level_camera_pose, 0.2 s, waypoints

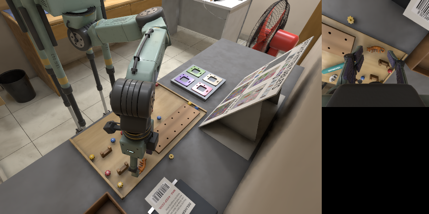R -42 472 238, 0 100 0, -30 0 -95, 65. Base. Camera 520, 2 72 69, 100 -3 0
R489618309500600500470500405065 B500500500

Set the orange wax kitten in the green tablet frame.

R489619309
